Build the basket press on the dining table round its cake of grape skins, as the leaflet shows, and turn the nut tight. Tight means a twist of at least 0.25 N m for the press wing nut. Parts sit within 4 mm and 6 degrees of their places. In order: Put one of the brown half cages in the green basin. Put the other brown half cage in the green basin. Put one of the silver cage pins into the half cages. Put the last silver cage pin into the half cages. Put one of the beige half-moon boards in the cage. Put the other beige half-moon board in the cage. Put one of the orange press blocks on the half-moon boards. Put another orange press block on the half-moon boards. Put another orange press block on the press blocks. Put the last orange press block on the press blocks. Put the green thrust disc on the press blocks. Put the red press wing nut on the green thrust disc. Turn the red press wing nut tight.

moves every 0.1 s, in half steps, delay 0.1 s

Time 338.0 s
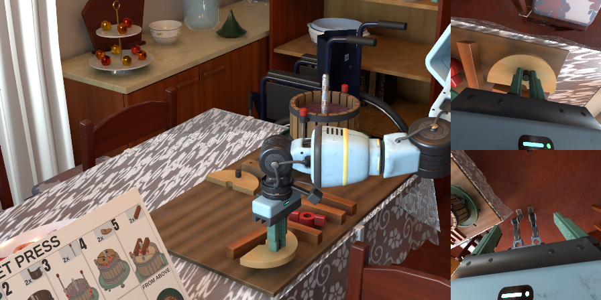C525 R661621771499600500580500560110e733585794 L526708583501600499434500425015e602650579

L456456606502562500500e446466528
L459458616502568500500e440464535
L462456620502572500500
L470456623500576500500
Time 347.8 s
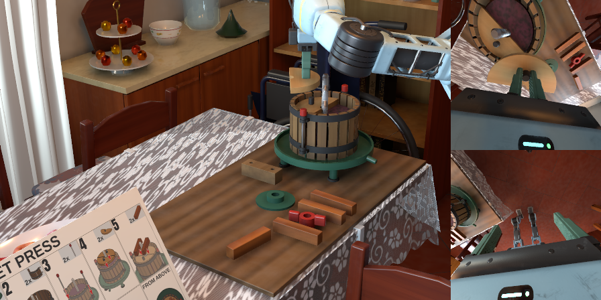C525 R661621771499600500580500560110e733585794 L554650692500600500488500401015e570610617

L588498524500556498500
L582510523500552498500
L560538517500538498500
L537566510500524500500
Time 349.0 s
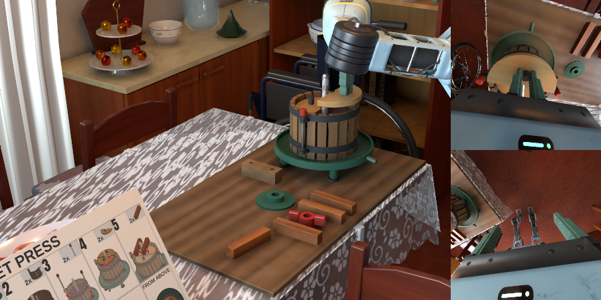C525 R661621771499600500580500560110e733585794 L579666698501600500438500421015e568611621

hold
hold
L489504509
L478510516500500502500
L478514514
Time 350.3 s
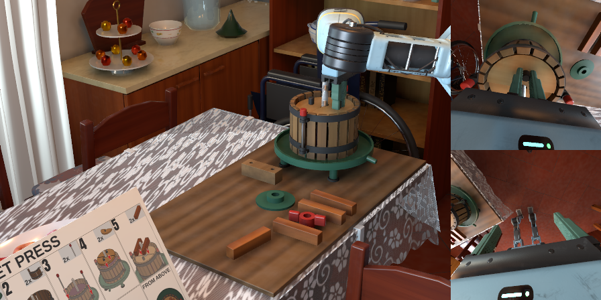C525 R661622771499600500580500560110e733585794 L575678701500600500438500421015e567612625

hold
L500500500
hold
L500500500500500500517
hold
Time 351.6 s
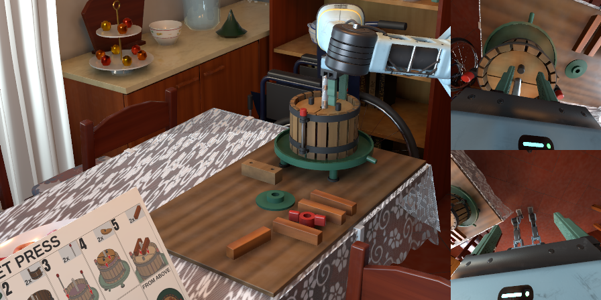C525 R661622772499600500580500560110e733585794 L573671697500600500442500418046e568612621

L444500405498462500500
L440512392498456498500
L436518390498456500500
L438532390498456500500e550584433
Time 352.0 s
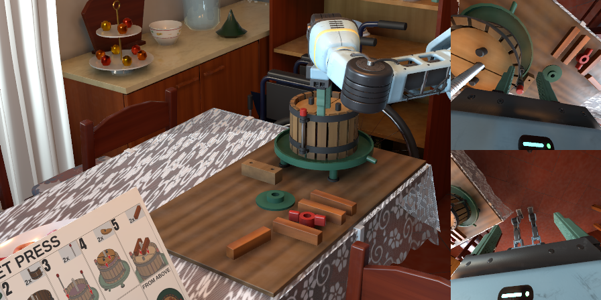C525 R661622771499600500580500560110e733585794 L561672677501600500468500405046e574626604

L440540392498456500500e553570442
L438548392498456502500
L438550394498458502500
L439550396498458502500
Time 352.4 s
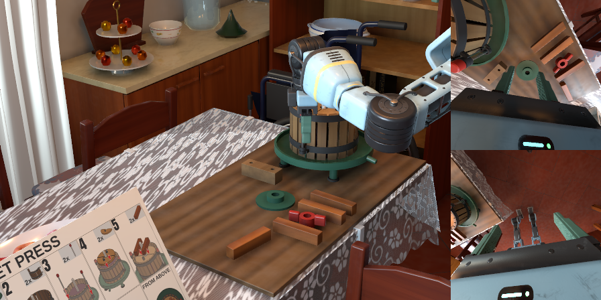C525 R661622771499600500580500560110e733585794 L547680654501600500500500400046e585642591

L440552394498458502500
L439550396498458502500
L438550394498458502500
L440550394498458502500e513506491
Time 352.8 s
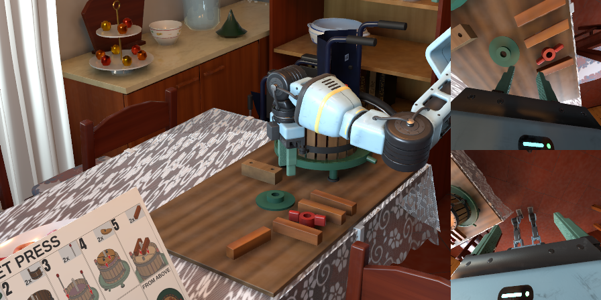C525 R661621771499600500580500560110e733585794 L534691633501600500530499405046e593651586

L440550394498458502500e505496494
L441546401498460502500e494496503
L444544407500462502500e487496509
L456536429500470502500
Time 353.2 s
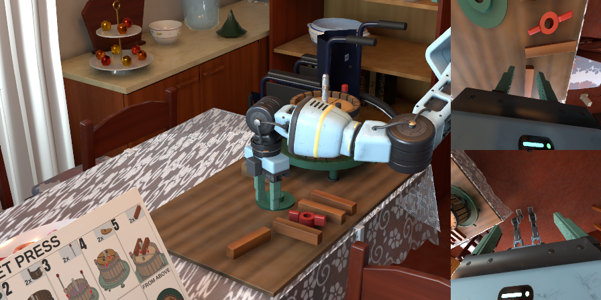C525 R661621771499600500580500560110e733585794 L521701611501600500558499418046e594651585

L467528450498480502500
L481522474498490504500
L491518489498496502500
L496514496
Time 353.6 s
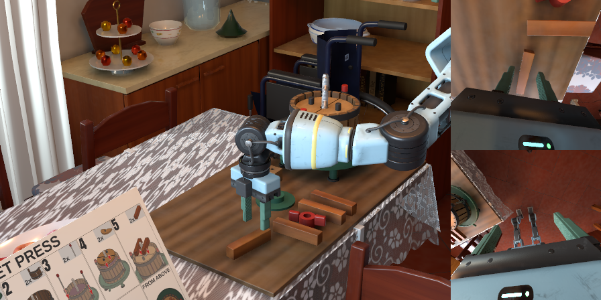C525 R661621771499600500580500560110e733585794 L516707602501600500568499426046e591650587

L498508500
L500504500500500502500
L500502500
hold
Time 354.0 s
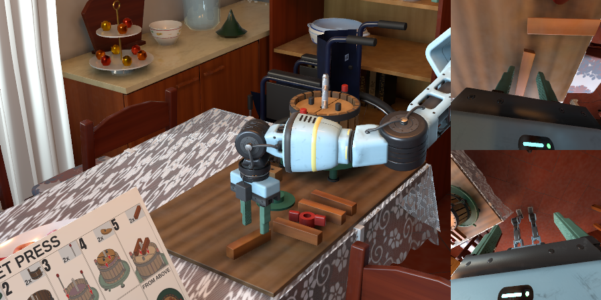C525 R661622771499600500580500560110e733585794 L516709602500600499568499427046e591651588

hold
L500514502
L502528502500498500500
L502534502
L500532502
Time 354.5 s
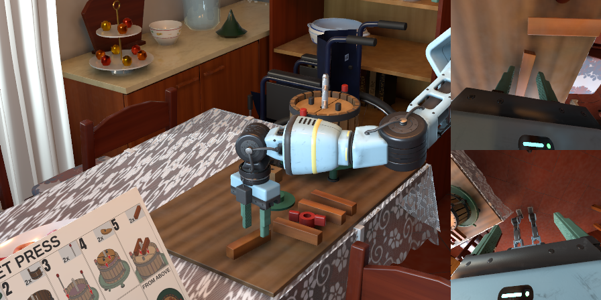C525 R661622771499600500580500560110e733585794 L516712602500600499568499427046e591651588

L498520502
L500506500
hold
L500500500500500500467
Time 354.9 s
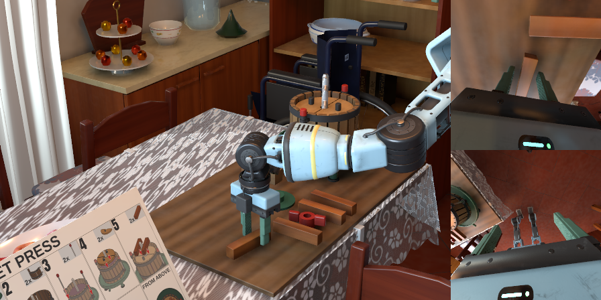C525 R661622771499600500580500560110e733585794 L516717602500600499568499427046e591652588

L500500500
hold
hold
hold
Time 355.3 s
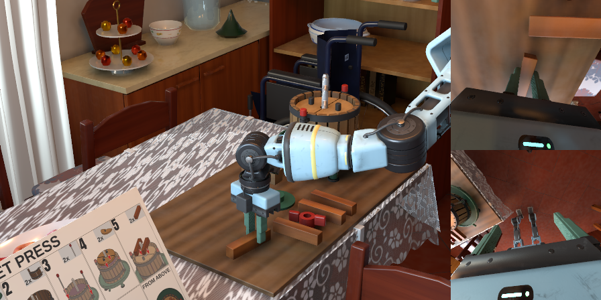C525 R661621771499600500580500560110e733585794 L516717602500600499568499427023e591652588

hold
L500476500
L502452502
L508436517500492500500
L516432538500480500500
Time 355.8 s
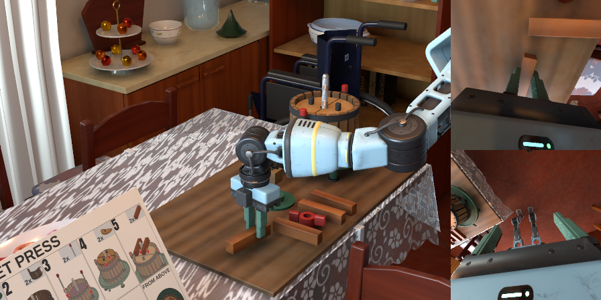C525 R661621771499600500580500560110e733585794 L516712602500600499569499427023e591652588

L525434567500466500500
L534438592500456498500
L538440605500450498500
L540438607500448500500
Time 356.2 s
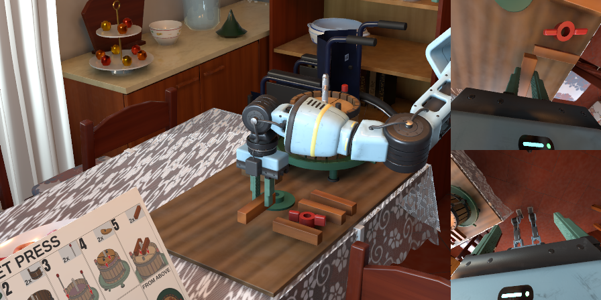C525 R661621771499600500580500560110e733585794 L521698615500600499583500445023e592652587

L542438607500446500500e476478513
L542438607502446498500
L542438607502448498500
L540438607500448498500
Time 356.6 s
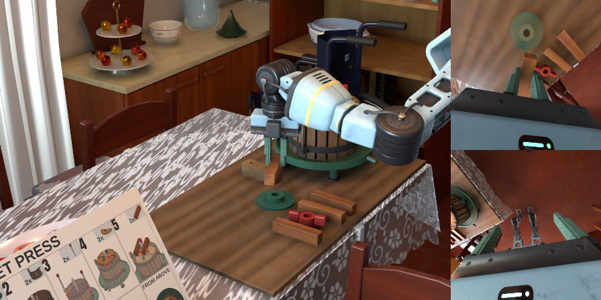C525 R661622771499600500580500560110e733585794 L530684638500600499598500481023e588648590

L540438609500448500500
L540438609502448500500
L540440607502448498500
L542440609502446498500
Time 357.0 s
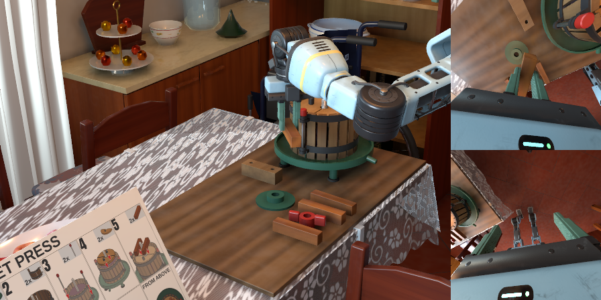C525 R661621771499600500580500560110e733585794 L539671661499600499598501519023e579636597

L544446612500444500500
L543450614500444500500
L542456609502448498500e477414578
L539464601502450498500e483430579
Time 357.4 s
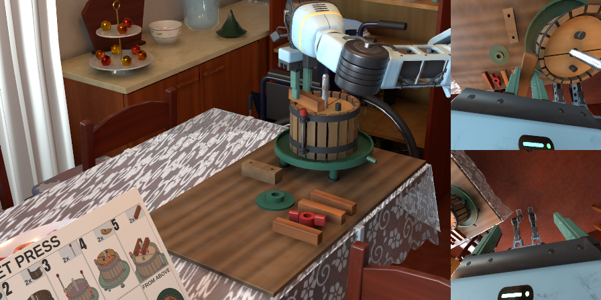C525 R661621771499600500580500560110e733585794 L549660684500600498583501556023e571615611

L529484582502460500500e489450565
L520504557502472500500
L510528531502484500500
L503544510
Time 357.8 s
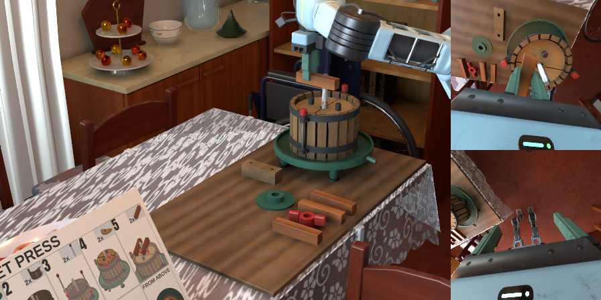C525 R661621772499600500580500560110e733585794 L556656701500600499563501578023e569604625

L500538502
L500524500
L500514500
L500508500
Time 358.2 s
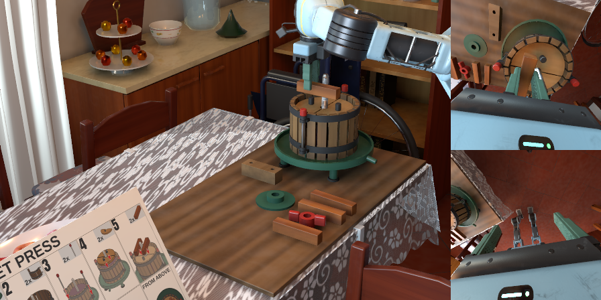C525 R661622771499600500580500560110e733585794 L556664702500600499561500579023e568605626

L500504500
hold
hold
L501518506
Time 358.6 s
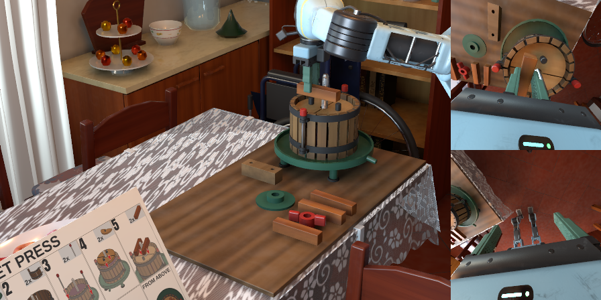C525 R661621771499600500580500560110e733585794 L556665702500600500561500579023e568606626

L503536512500500498500
L505544513
L505538509
L504530502
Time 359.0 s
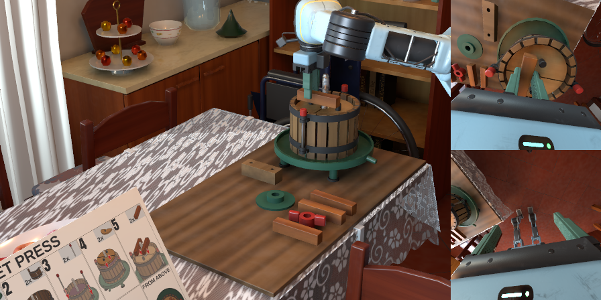C525 R661622771499600500580500560110e733585794 L557671704501600499561500579023e567607628

L502520500
L500510500
hold
hold
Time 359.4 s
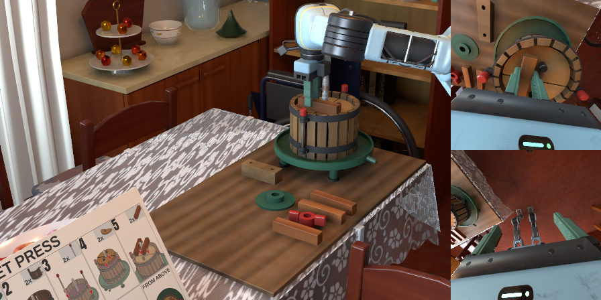C525 R661621771499600500580500560110e733585794 L558676705501600500561500579023e567607629

L500502500500500500510
L500502500500500500508
hold
hold
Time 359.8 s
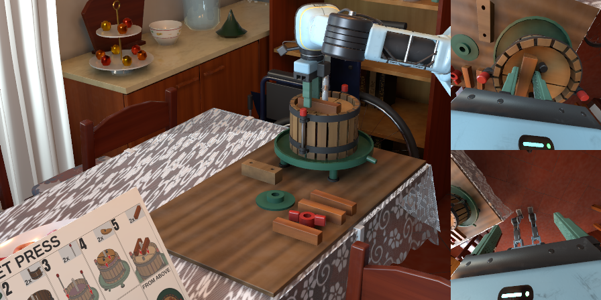C525 R661622771499600500580500560110e733585794 L558676705501600500561500579031e567608629

L500486500
L500464500
L500436500e504488496
L500410500e506482499
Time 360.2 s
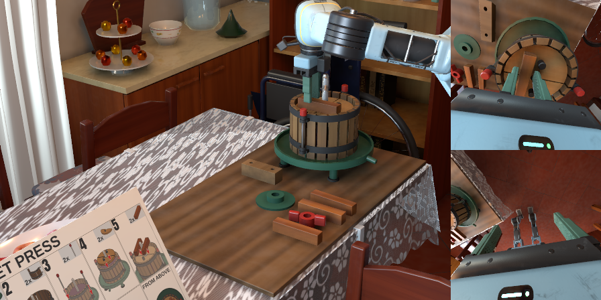C525 R661622771499600500580500560110e733585794 L557671705501600500561500579031e567607629

L501412494500500500504
L500434486
L498476466
L497518439
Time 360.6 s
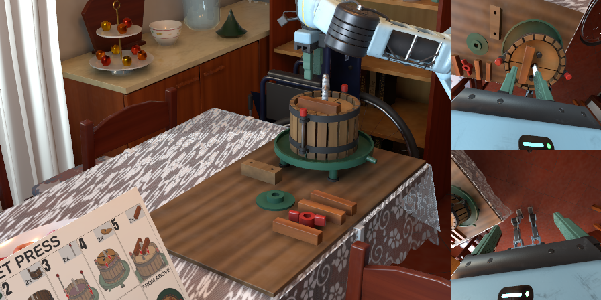C525 R661621771499600500580500560110e733585794 L557655703501600500561500579035e568603627

L494548415498498500500
L493564399
L494572393
L494576395
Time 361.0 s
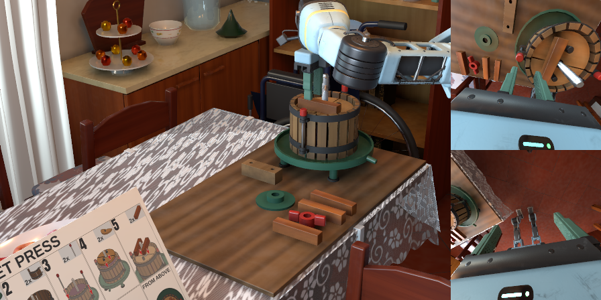C525 R661622771499600500580500560110e733585794 L556665684501600499560500580035e571616611

L494580397
L495584399e564616433
L495586401498498500500
L493588399
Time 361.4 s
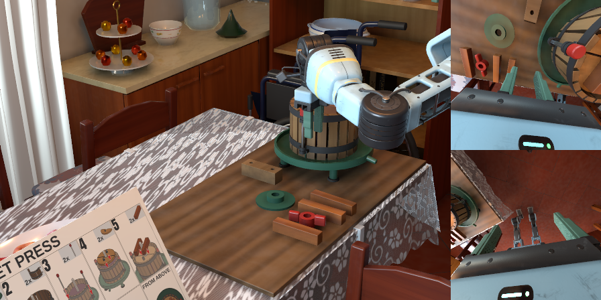C525 R661622771499600500580500560110e733585794 L554683662501600500560500580035e582642595

L493584403e578550449
L493582405e576530452
L493572417e565522463
L497558439
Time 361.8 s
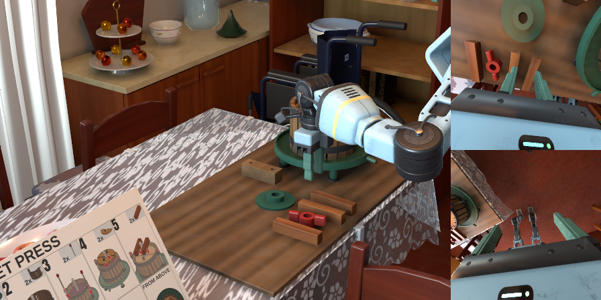C525 R661621771499600500580500560110e733585794 L552700641501600499560500580035e598655583

L498540464
L500528482
L499518494
L500512500
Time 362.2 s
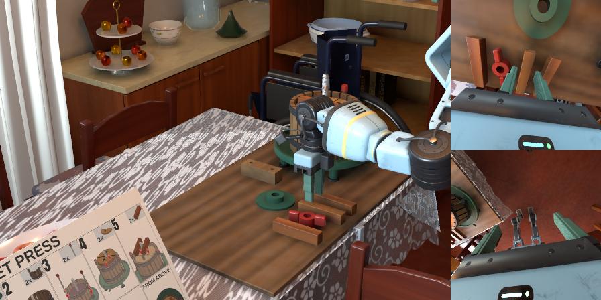C525 R661622771499600500580500560110e733585794 L552708634501600499560500580035e606658580

L500508502
hold
hold
hold
L498514502500498500500
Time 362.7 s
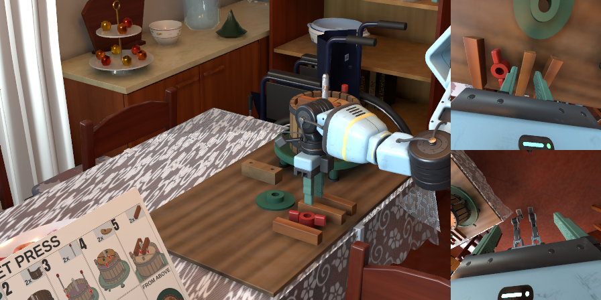C525 R661621771499600500580500560110e733585794 L552710634501600499560500580035e606658580

L498528502
L500532502500498500500
L500528500
L500518500
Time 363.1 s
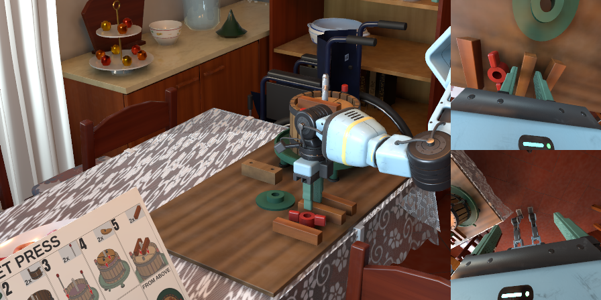C525 R661622771499600500580500560110e733585794 L552715635501600499559501581035e605659580

L500506500502500500500
hold
L500500500500500500478
hold
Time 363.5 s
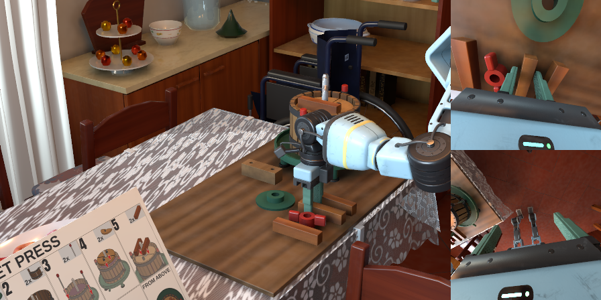C525 R661621771499600500580500560110e733585794 L552717635501600500559500581035e606660580

hold
hold
hold
hold
L500476500
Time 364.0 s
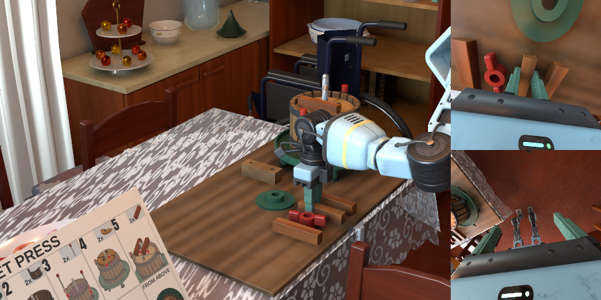C525 R661621771499600500580500560110e733585794 L552717635501600499559500581023e606660580

L502450504
L503422523
L507404543
L511398566
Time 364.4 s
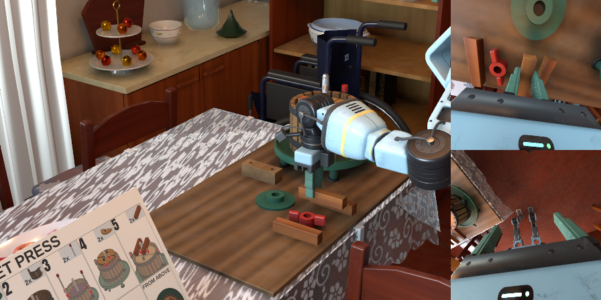C525 R661621771499600500580500560110e733585794 L552704638500600500558500581023e604658581

L513404582
L514402590500502498500
L514402588
L514402588
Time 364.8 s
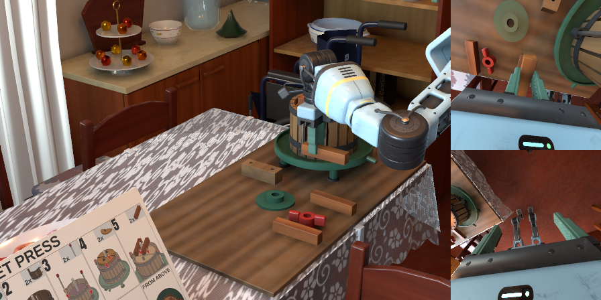C525 R661622771499600500580500560110e733585794 L555683655501600499559500581023e591650588

L516404590
L517410595
L517416601500502498500
L518424607e456390584
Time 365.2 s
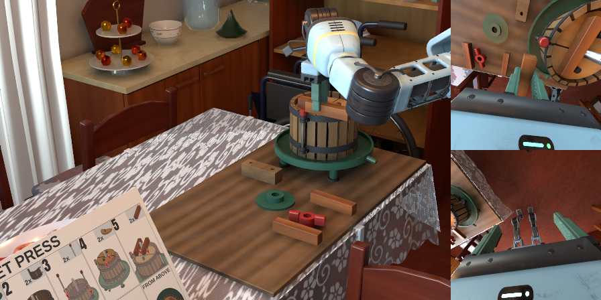C525 R661621771499600500580500560110e733585794 L559664674501600499559500580023e576631600

L520432611
L520446611
L516456608
L516476605
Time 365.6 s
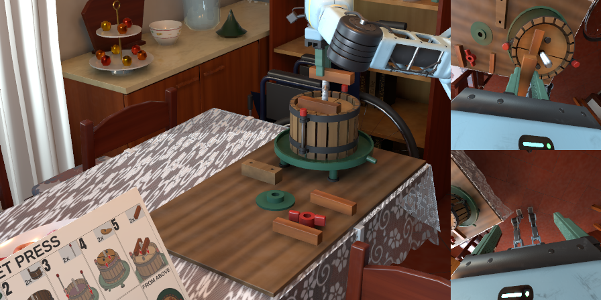C525 R661622771499600500580500560110e733585794 L564650698502600498560500580023e569608620

L517500599502502500500
L513532580
L506556555
L501564526
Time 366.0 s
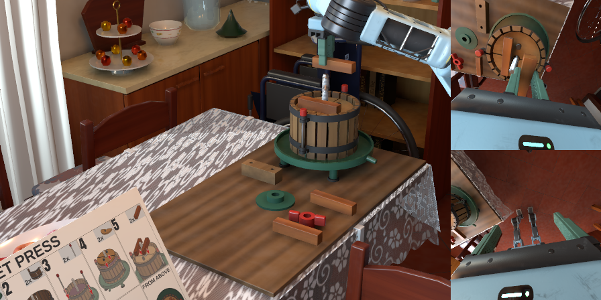C525 R661622772499600500580500560110e733585794 L568652717502600498561500580023e568598639

L499562508e491524511
L498546500e492524501
L498530498
L500514500
